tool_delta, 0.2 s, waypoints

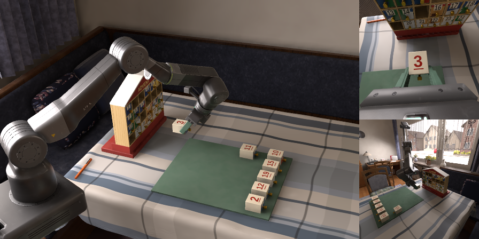R -23 1006 1599, -53 82 23, 40 0 91, 45. Base. Camera 1134, -2 52 85, 100 5 0

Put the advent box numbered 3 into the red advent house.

R550511489500500500496 B500500500
